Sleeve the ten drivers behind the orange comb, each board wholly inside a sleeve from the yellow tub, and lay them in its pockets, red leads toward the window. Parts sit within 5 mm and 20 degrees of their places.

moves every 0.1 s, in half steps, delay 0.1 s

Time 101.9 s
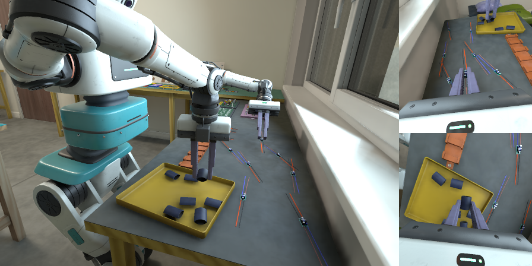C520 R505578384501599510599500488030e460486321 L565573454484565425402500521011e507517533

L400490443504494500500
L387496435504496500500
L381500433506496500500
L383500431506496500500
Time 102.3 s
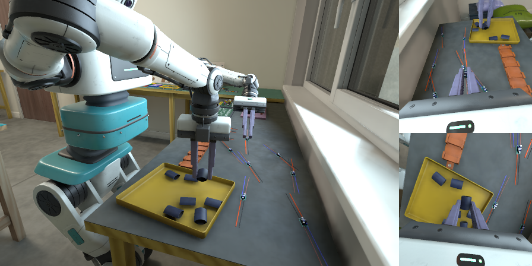C520 R505578384501599510599500488030e460486321 L545570443487567427402500517011e499514543

L385500433504496500500
L393500439504496500500e506484496
L410498450504496500500
L430498461
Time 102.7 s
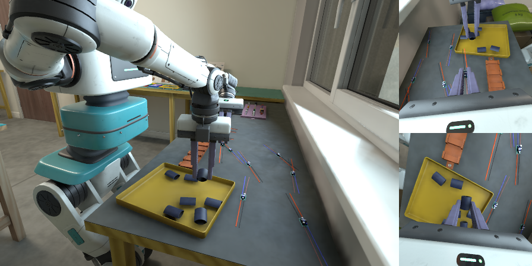C520 R505578384501599510599500488030e460486321 L520570428491571430401501513011e498511544

L455500474502498502500
L477500487
L490500494
hold
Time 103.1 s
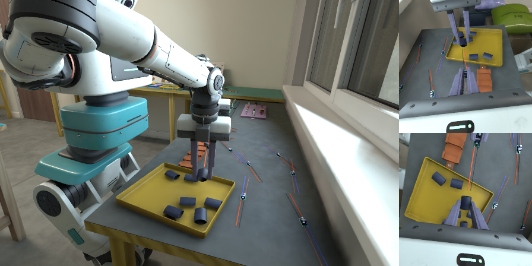C520 R505578384501599510599500488030e460486321 L510570422492572431401500511011e501510542

hold
hold
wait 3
R502498502 L498500498
R502498506 L496500492
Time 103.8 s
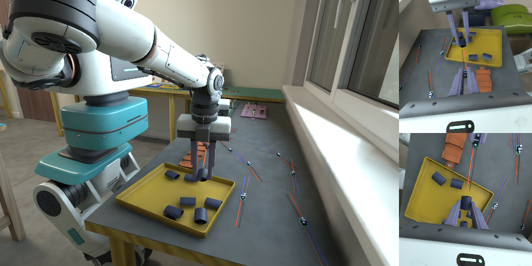C520 R505578384501599510599500488030e460486321 L509570422492572431401500512011e501510541

R503498518 L495500482
R503498530 L495502472
R504496538 L496504462
R506496542 L496506458
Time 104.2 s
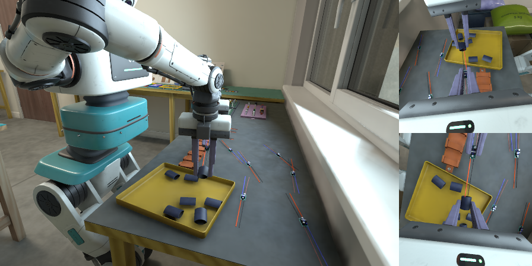C520 R505577388501599510599500489030e463485323 L508570418492572431401500512011e504510538

R504496540 L498506462
R503496532 L497506470
R501498520 L499506480e513494477
R501500512 L501504488e506496490
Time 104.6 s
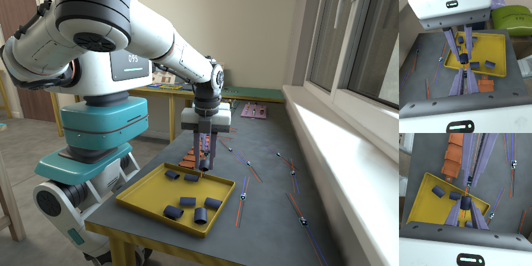C520 R506576396501599510599500488030e467485329 L508571410491572431401500512011e509511530

Le502502496
hold
hold
hold
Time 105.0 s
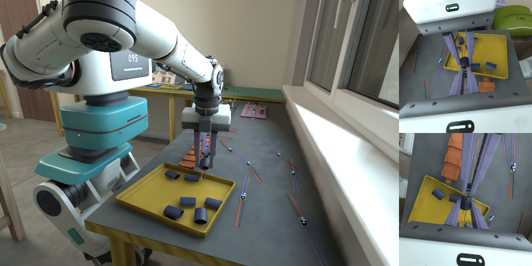C520 R506577397501599510599500488030e468485330 L508572408492572431401500512011e510511529

hold
R500500500
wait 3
L500502496
L498502492
L497502486
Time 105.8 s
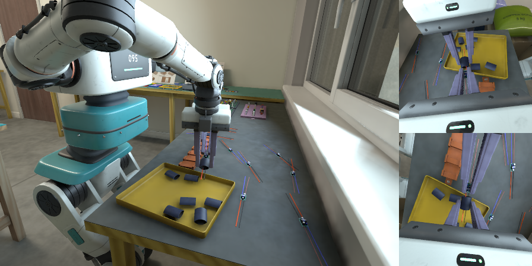C520 R506576397501599510599500488030e468485330 L508572408492572431401500512011e510511529

L497504482
L499504484
L501502488
hold
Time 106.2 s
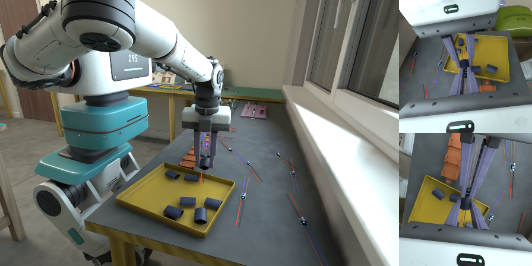C520 R506576397501599510599500488030e468485330 L507573405492572431401500512011e512511525

hold
hold
L500500500500500500505
hold
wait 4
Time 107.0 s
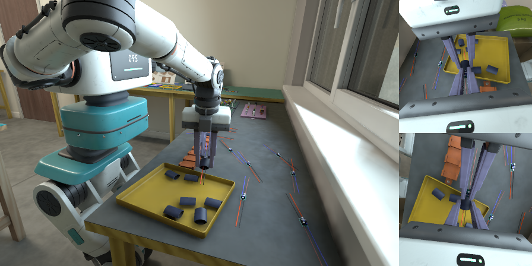C520 R506576397501599510599500488030e468485330 L507573404492572431401500512011e512511525

hold
hold
L500500506
L501500514
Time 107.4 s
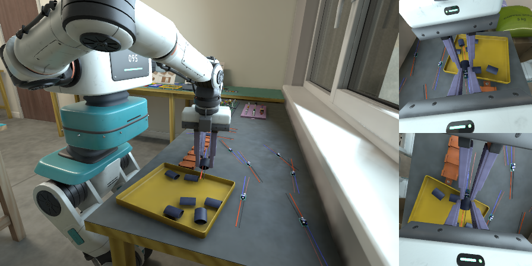C520 R506576397501599510599500488030e468485330 L507573404492572431401500512016e512511525

L503504528
L504512540
L504516538
L503512522
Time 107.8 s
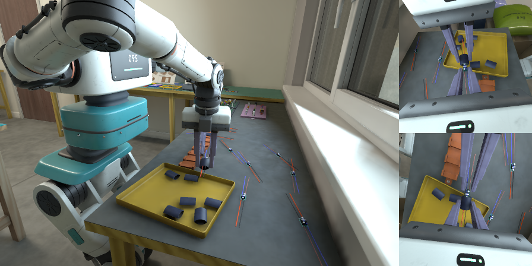C520 R506576397501599510599500488030e468485330 L508574411492572431401500512016e509512530

L502508508
hold
hold
L500500502500500500492
hold
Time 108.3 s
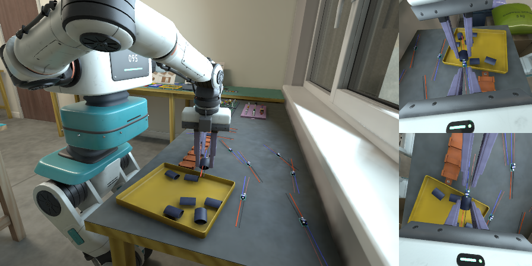C520 R506576397501599510599500488030e468485330 L508576413492572431401500512016e507513533

L500500500
hold
hold
L500496496
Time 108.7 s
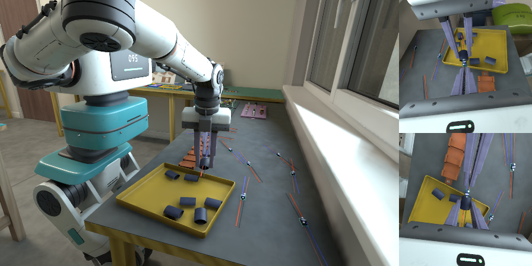C520 R506576397501599510599500488030e468485330 L508576413491572431401500512005e507513533

L500494492
L499494484
L497494476e515492477
L495496474
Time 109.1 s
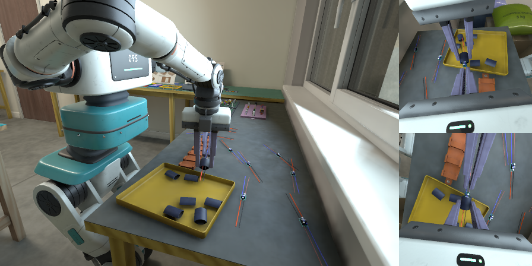C520 R506576397501599510599500488030e468485330 L508575410491572431401500512005e508512531

L497500476
L499500486
L498500492500500500512
hold
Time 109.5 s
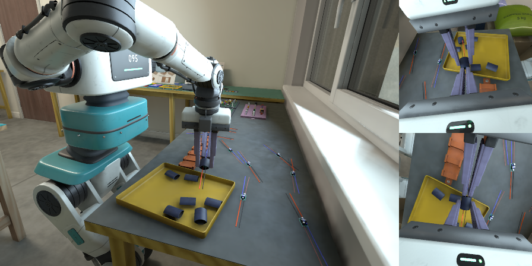C520 R506576397501599510599500488030e468485330 L507574406491572431401500512005e511512527

hold
hold
hold
hold
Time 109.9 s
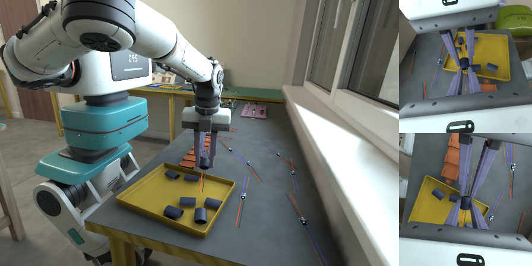C520 R506576397501599510599500488030e468485330 L507574406491572431401500512017e511512526

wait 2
L502490506
R498500496500498500500 L503478516
R493500486500494500500 L505466532
R487500475500488500500 L506464542
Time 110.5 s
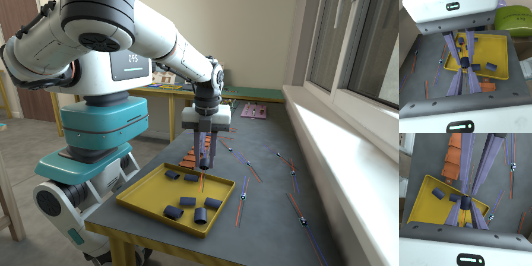C520 R506576397501599510599500490030e468485330 L508571408492572431401500512017e510511528

R477500471498472500500 L513476533500498500500
R469500475496452500500 L524490511498496500500
R464500490494434500500e494498494 L545500474498490500500
R463500512494420500500e509494512 L567502441498486500500
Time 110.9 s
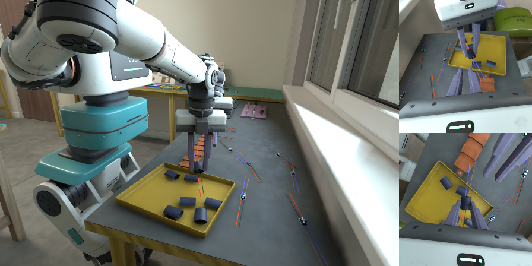C520 R501576391499600508599500517030e464486325 L512567413494571430400500509017e506509535

R470500541494416498500 L582500418496482500500
R479500565494416496500 L592500406494478500509e540504414
R486502589494418496500 L597500402494478500500e536502406
R493504604496424496500 L597500402494478498500
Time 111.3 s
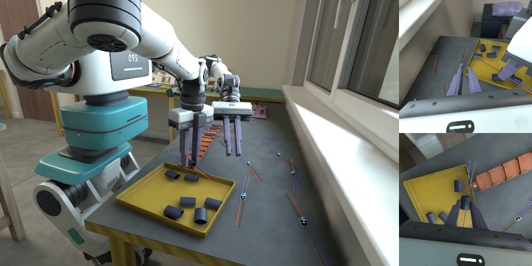C520 R495576402498600502569500572030e469485332 L530567395503569428400499495017e515510519

R499514602498438498500 L597500402494478498500
R502526588500454498500 L597500402494478498500
R503532560500470498500 L592510408496478498500
R502532534502484498500 L582524418496480498500
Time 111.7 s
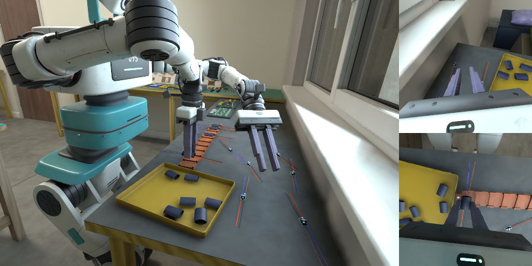C520 R494581422499600499532501595030e480488351 L551567374514566427402499480026e520512497

R501522516502494498500 L567542433496484496500
R502512504 L550556450496486496500
L533554469
L519544485498496498500
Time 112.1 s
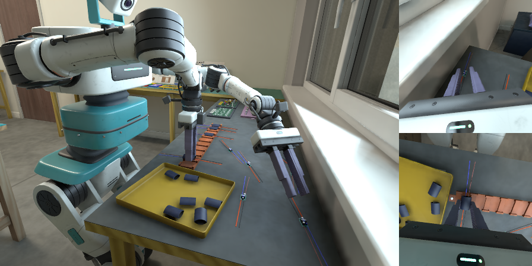C520 R495585425500600500528500596030e482491356 L564577360523565427405500470026e518519478

L508528494
L502514498
hold
hold
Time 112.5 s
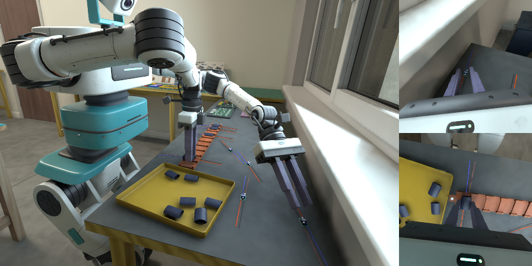C520 R495585425500600500528500596030e482492356 L566582359524564427405500469026e516523474

hold
L500500500
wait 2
L502504496
L502510490
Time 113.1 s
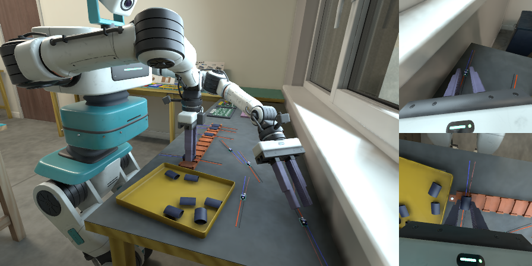C520 R495585425500600500528500596030e482492356 L566582359524564427405500469026e516523474

L503518484
L507524484
L505524488
L502518494
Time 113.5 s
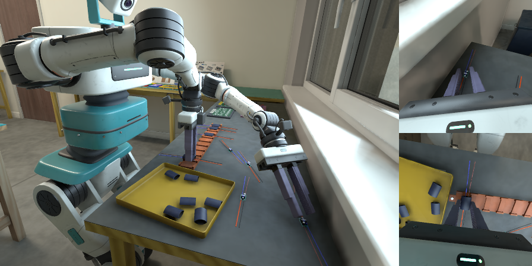C520 R495585425500600500528500596030e482492356 L567587356524564427405500469026e514526469

L502510496
hold
L496500500500502500500
L490500504500508500491
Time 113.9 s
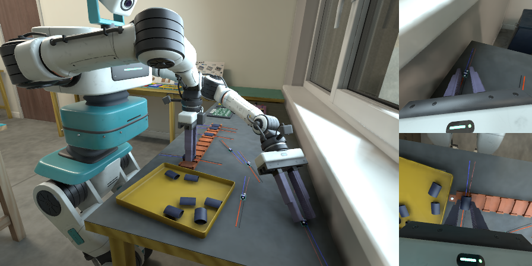C520 R495585425500600500528500596030e482492356 L567588355524564427405500469026e513528467

L476500507500518500500
L461500510500526500500
L455500512500530500500
L455500512500532500500
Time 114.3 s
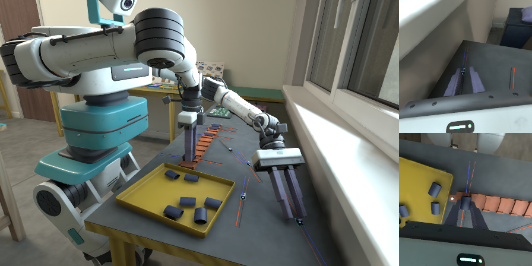C520 R495585425500600500528500596030e482492356 L561588357513564424401500483026e513530470

L466500508500524502500
L480500505500514502500
L490500502500508500500
hold
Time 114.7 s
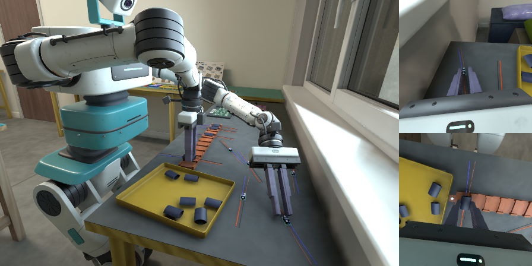C520 R495585425500600500528500596030e482492356 L554588359501564423400500499017e513532472

hold
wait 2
R500502500 L500500500500498500500
R500506500 L502500498500496500500
R500512500 L506500492500494500500
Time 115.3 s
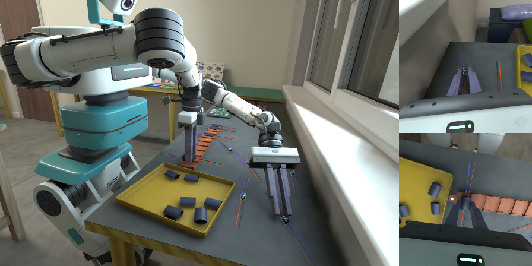C520 R495585425500600500528500596030e482492356 L554588359501564423400500499017e513532472

R500516500 L509500488500492500500
R500516500 L508500490500492500500
R500512500 L506502492500494500500
R500506498 L504502496
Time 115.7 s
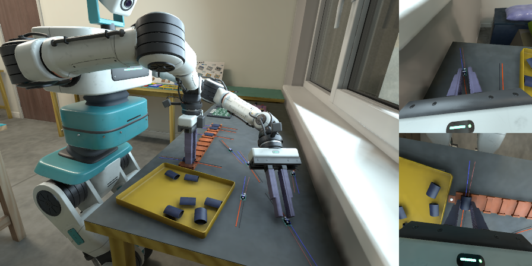C520 R495588425500600500528500596030e483493356 L555588357505564423400500494017e513532471

R500502498
hold
R500500500500500500506 L500502500500500500491
hold
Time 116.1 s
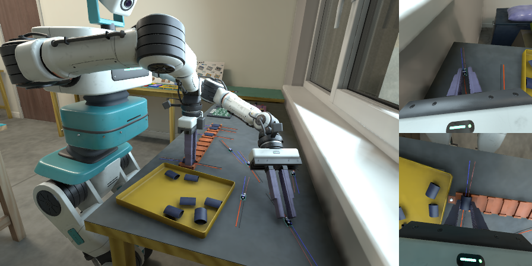C520 R495589425500600500528500596030e483494356 L556588356505564423400500493017e513531471

hold
hold
hold
hold
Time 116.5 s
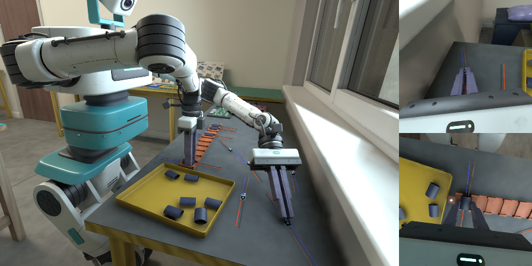C520 R495589425500600500528500596036e483494356 L556589356505564423400500493007e513532471

hold
hold
L500500498500500500510
hold
L500500500
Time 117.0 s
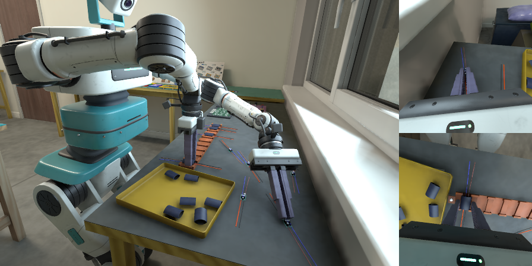C520 R495589425500600500528500596036e483494356 L556589356505564423400500493007e513532470

hold
hold
hold
L500496500
L500492500
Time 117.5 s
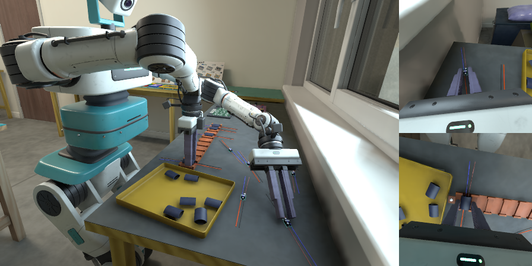C520 R495589425500600500528500596036e483494356 L556589356505564423400500493017e513532470

L500482500
L500474500
L502474500
L502482500
